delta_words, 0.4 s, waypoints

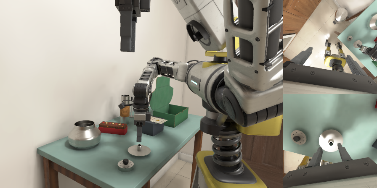R 3 361 820, -1 100 0, 3 0 100, 50. L -29 -14 461, 0 100 0, 3 0 100, 110. Base. Camera 440, 1 20 98, 100 -3 0

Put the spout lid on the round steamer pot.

R right 2 down 27 away 4 tipaway 0 L down 1 B500500500
